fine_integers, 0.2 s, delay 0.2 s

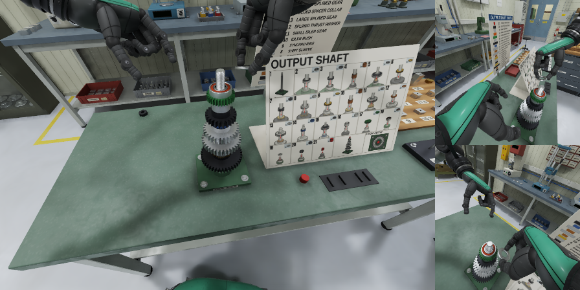R 488 -8 310, -19 29 -94, 83 55 0, 11, tips 16 29 123, 16 66 125, 6 45 63, -10 43 56, -22 42 51. L 500 167 301, -31 -53 -79, -87 50 1, 47, tips 15 -4 124, 15 -89 125, 7 -44 75, -10 -40 66, -22 -39 59. Base. Camera 192 10 431, 66 9 -75, 11 -99 -3
48806,-770,31035,-13349,-24828,-2362,1090,1595,2930,12309,1571,6574,12493,647,4467,6281,-995,4295,5562,-2204,4215,5096,49968,16670,30084,12722,-21869,4284,4698,1533,-425,12444,1544,-8853,12529,653,-4392,7456,-1003,-4015,6589,-2167,-3902,5933,0,0,0

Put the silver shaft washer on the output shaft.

48835,751,32042,-12999,-25070,-2380,0,1615,4304,11894,1804,4901,11957,649,4474,6281,-1024,4234,5580,-2153,4175,5095,49947,16654,30113,12720,-21868,4294,4662,1529,-433,12445,1548,-8868,12528,654,-4394,7467,-1016,-4037,6573,-2120,-3942,5906,0,8,0
